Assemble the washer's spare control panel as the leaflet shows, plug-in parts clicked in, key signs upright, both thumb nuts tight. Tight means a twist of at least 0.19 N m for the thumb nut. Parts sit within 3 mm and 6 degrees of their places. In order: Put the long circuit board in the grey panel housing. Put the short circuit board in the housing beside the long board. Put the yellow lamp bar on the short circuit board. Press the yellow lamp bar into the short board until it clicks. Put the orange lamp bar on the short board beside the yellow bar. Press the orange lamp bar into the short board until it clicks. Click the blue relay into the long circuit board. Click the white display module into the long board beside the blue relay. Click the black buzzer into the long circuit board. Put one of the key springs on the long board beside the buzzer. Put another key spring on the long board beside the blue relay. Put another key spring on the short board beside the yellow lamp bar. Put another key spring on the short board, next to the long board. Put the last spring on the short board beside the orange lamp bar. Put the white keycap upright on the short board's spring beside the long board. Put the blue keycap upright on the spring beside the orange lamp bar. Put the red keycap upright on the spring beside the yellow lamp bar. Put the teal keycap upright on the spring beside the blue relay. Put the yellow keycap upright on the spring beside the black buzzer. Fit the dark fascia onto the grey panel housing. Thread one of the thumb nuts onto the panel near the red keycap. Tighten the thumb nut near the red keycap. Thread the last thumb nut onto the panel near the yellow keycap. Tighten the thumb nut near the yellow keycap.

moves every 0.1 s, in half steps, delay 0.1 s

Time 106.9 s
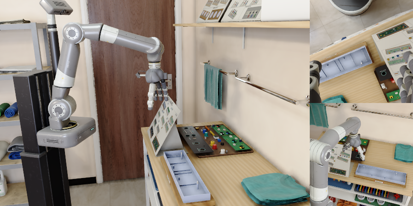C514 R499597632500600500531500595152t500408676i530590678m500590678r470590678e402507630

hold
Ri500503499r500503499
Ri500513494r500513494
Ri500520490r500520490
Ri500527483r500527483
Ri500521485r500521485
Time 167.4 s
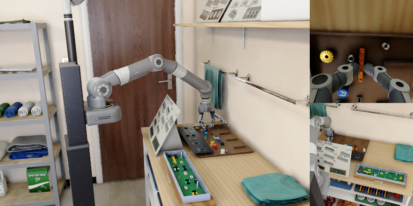C514 R586676749507600501599493514006t500484676i530624657m500514679r470625657e499559722

Rt500511495i500493506m500482492r500493506
Rt500515493i500493506m500477489r500493506
Ri500492506r500492506
Rt500515494i500492506r500492506
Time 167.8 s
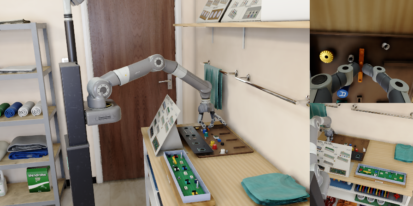C514 R586677749507600501599493514003t500485675i530619661m500511678r470619661e500559722

Ri500492506r500492506
Ri500492505r500492505
R502498501i500492505r500492505
R502488501i500492505r500492505
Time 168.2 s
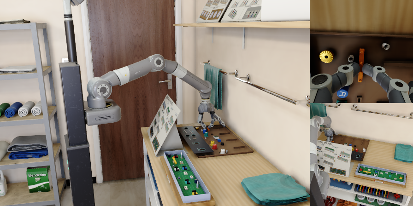C514 R586677749507600501599493514003t500485675i530608669m500511678r470608669e500559722

R501474498i500492505r500492505
R499454493i500492504r500492504
R498442481
R493454442
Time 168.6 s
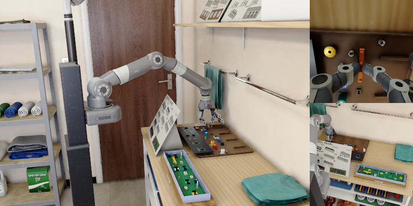C514 R586669748507600501599493514003t500485675i530599675m500511678r470599675e498555722

R491474399i500497501r500497501e496446461
R487488378501500503500
R488492376
R487494378498500504500
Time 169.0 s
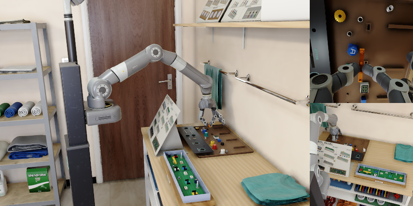C514 R584664726507600501599493514003t500485675i530595676m500511678r470595676e497543713

R487492378
R488492376
R487492375499500502500
R487494375498500504500
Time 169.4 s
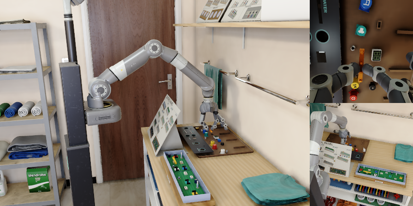C514 R581662699506600501599494514003t500485675i530595676m500511678r470595676e497536699

R488494376
R484494376
R479492376497500501500
R476492379
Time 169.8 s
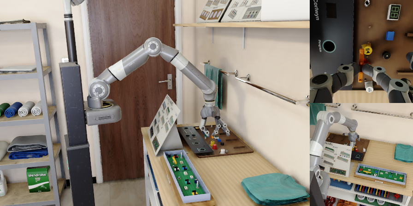C514 R578661671504600500599496515003t500485675i530595676m500511678r470595676e498532685

R470494383498500504500
R463494382
R454494384
R440494391499502502500
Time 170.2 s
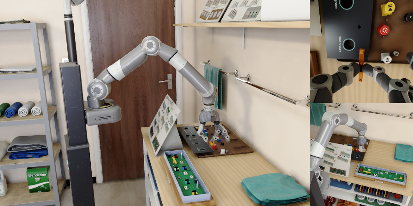C514 R572659647503600499599497515003t500485675i530595676m500511678r470595676e496529672

R428496403
R410498422499500502500
R396498439e461462475
R394498452499500502500
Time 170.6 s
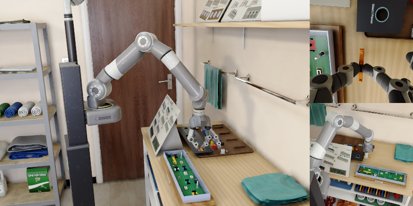C514 R552659624502600499599498515003t500485675i530595676m500511678r470595676e489523660

R403502458498500504500
R422510458
R444518459
R469518466
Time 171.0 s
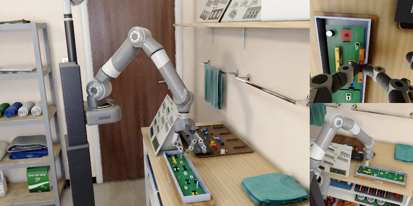C514 R533660614501600499599499515003t500485675i530595676m500511678r470595676e481516655

R485516475
R494512484
R495508491
R498504495
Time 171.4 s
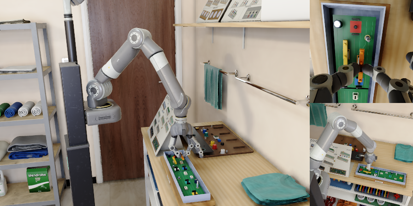C514 R530663609501600499599499515003t500485675i530595676m500511678r470595676e481518651

hold
hold
R500500500
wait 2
R500508500
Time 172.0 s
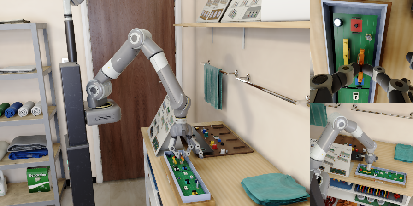C514 R529664609501600499599500515003t500485675i530595676m500511678r470595676e481518650

R499518502497500501500
R499520502
R499518502
R498512499
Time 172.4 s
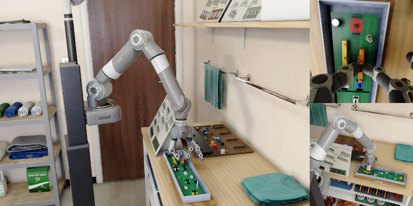C514 R529667609500600498599500515003t500485675i530595676m500511678r470595676e483520650

R500508500
R500504500
Rt500515493m500479491
hold
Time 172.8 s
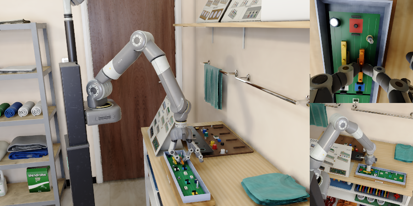C514 R529669609500600497599500515003t500485675i530595676m500511678r470595676e484521650

hold
Rt500508497m500489496
Rt500499500m500499500
Rt500498500m500501500
Rt500497500m500502500
Rm500503499
Rt500498500
hold
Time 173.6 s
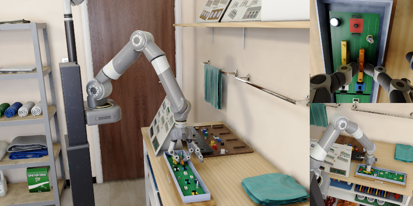C514 R529669609500600497599500515008t500482676i530595676m500514678r470595676e484521650

hold
R500498500
Rt500499500
R499494502503500497500i500502499r500502499
R498488504506500492500i500512494m500501500r500512494
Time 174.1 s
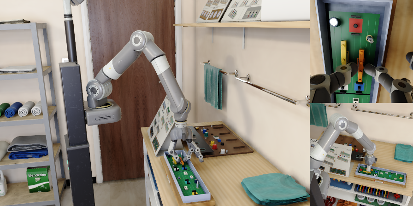C514 R529669609500600497599500515011t500481676i530595676m500516678r470595676e484521650

R497486503504500491500i500519489r500519489
R497492501502500495500i500520488r500520488
Ri500516489r500516489
Ri500511492r500511492
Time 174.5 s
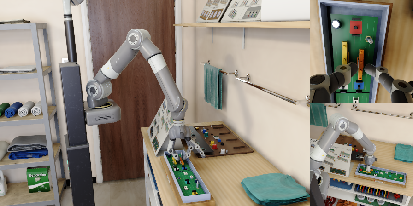C514 R529666610505600500599495515012t500481676i530612667m500516678r470612666e480518647

Ri500507494r500507494
Rt500504500i500504496m500496500
hold
Rt500504500m500496500
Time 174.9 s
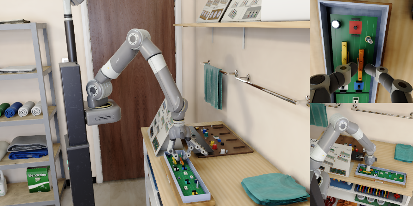C514 R529666609505600501599495515011t500481676i530622659m500516678r470622659e480518647

Rt500504500m500496500
Rt500504500m500496500
Rt500504500m500496500
Rt500504500m500496500
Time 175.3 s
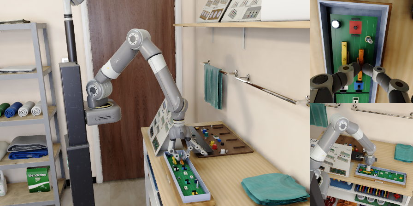C514 R529667609505600501599495515001t500486676i530620661m500511678r470621660e480518647

Rt500502499m500497499
Rt500505498i500503497m500493497r500502498
Ri500501499m500493497r500499500
Rt500505498m500492497
Rt500506498i500502499m500491497r500501499
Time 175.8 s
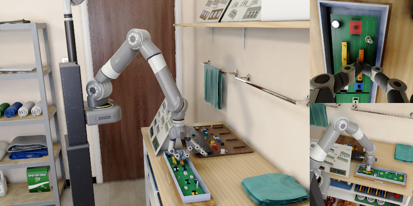C514 R529667609505600501599495515000t500489675i530618663m500508678r470619662e480518647

R500502500m500490496r500503498
Rt500507497i500501499m500489495
R500504500t500508497i500499501m500488495r500502498
R500512500t500509496i500497503m500487494
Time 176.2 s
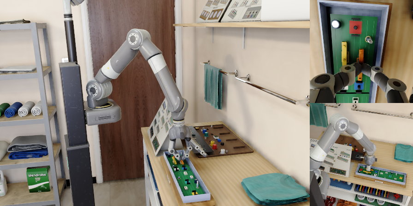C514 R529667609505600501599495515000t500489675i530619662m500507678r470618663e480518647

R500518500i500497502m500486493r500498501
R500524500t500510496i500499501m500485493r500495503
R500530500t500511496i500499501m500484493r500494504
R500534500i500497502r500494504
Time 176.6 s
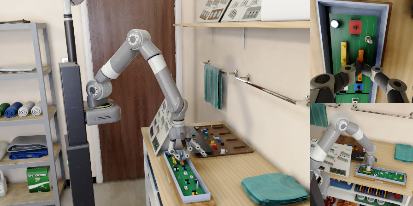C514 R529667609506600501599494515000t500489675i530616664m500507676r470615664e480519646

R500536500t500507497i500499500m500489496r500497502
R500536500t500504499i500502498m500494499r500501500
R500532500i500500499r500503498
R500524500i500500499r500504498
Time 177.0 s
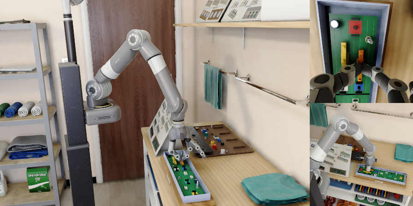C514 R529668609506600500599494514000t500489674i530615665m500508676r470611667e480519646

R500518500
R500514500i500502499r500502498
R500512500r500504496
R500512500
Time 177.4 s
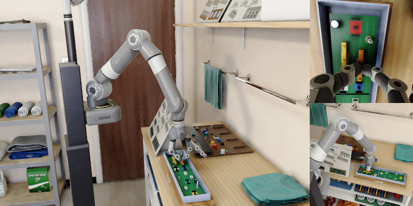C514 R529667609506600501599494515000t500489675i530615664m500508676r470616665e480519646

hold
hold
R500498500t500503499i500501499m500495499r500507495
R501480503t500499500i500504497m500501500r500508494
R511458514500508500500t500494500i500507494m500507500r500508493
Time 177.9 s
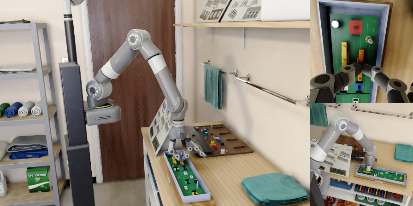C514 R529667609505600501599495515000t500489675i530616664m500508677r470615665e480519647

R523444530500518500500t500492500i500507494m500509500r500506495
R546464558500534500500m500507501
R566490583499548502500r500505496
R575502596499554502500
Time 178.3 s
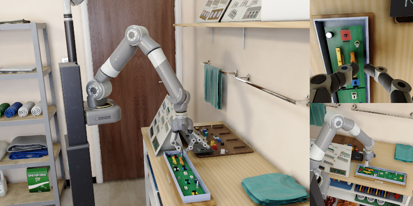C514 R534658616506600500600494500010t500482675i530623658m500516678r470622659e479514655

R577504597500554500500r500501499
R573504595500556500500
R574504593500556500500
R575506596501554498500
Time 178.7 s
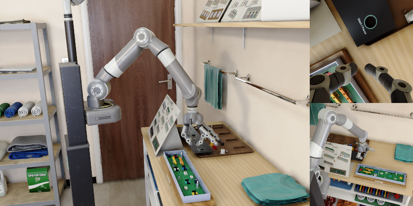C514 R549658635505600498593495463013t500481675i530624657m500517678r470625657e488519674

R575508596501554498500
R574508593500556500500
R574512593500556500500
R576514594499554497500
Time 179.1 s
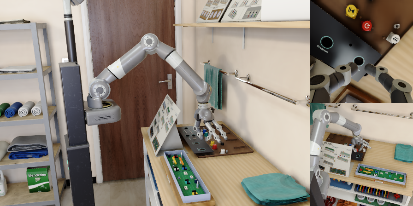C514 R568660659503600496564495423013t500481675i530624657m500517678r470624657e495529692

R572514592499552497500
R567514583501548498500
R561514574501542498500
R550516560501528498500
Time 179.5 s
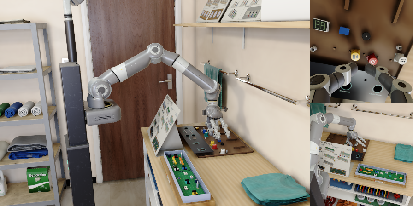C514 R584663679501600495528495404013t500480675i530624657m500517678r470624657e501544705

R538520548501516498500
R525518531
R515514520
R510508511
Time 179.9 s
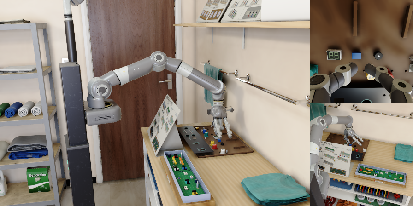C514 R592666689500600495513495401013t500480675i530624657m500517678r470624657e504556709

R506504505
R504504502500500500500
hold
R500500500
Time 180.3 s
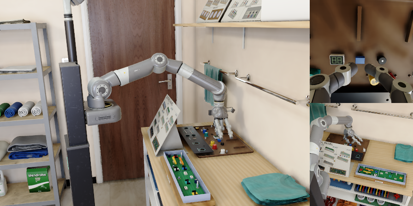C514 R594668692501600495514495401013t500480675i530624657m500517678r470624657e505558709

hold
hold
R502514501500498500500t500494500m500507500
R504528502500496500500
R504532502
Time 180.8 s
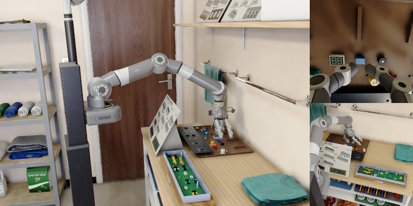C514 R594668692501600495514495401013t500480675i530624657m500517678r470624657e505559709

R502528501
R500520500
R498512499
R498506499
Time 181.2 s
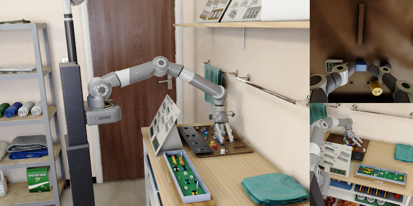C514 R595675692501600495515495401025t500475676i530624657m500523678r470624657e507563709

hold
hold
Rt500503500m500495500
Rt500504500
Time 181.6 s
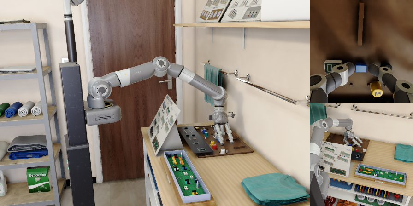C514 R595676692501600495515495401025t500475676i530624657m500523678r470624657e507563709

Rm500495500
Rt500501501m500498500
Rt500508497i500498503m500485494r500498502
Rt500518492i500495504m500471486r500494505
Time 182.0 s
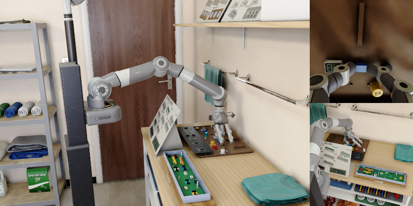C514 R595676692501600495515495401019t500477676i530624657m500520679r470624657e507563709

Rt500525488i500493506m500462479r500493506
Ri500492506r500492506
Rt500524489i500492506m500462480r500492506
Ri500492506r500492506
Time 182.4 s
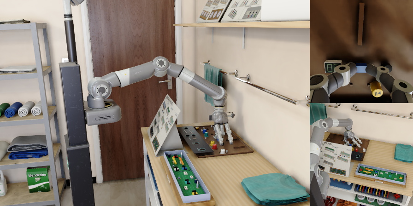C514 R595676692501600495515495401015t500479675i530616664m500518677r470616664e507563709

Ri500492505r500492505
R500498500i500492505r500492505
R500488500i500492505r500492505
R500474500i500492505r500492504
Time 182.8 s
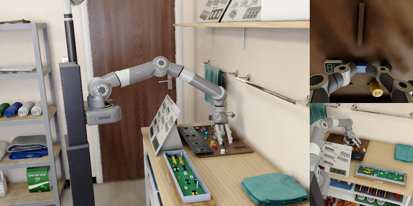C514 R595676692501600495515495401015t500479675i530606670m500518677r470606671e507563709

R498456495i500492504r500494503
R492444483i500493503r500496502
R474454446i500495502r500495502e486452492
R456472408
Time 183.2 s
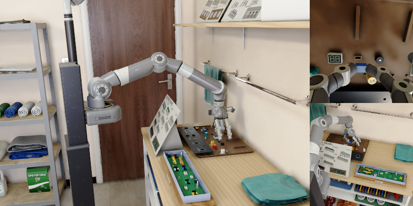C514 R594666689501600495516495401015t500479675i530597675m500518677r470599675e505557709

R449484389
R448486386
R447488390
R447488390
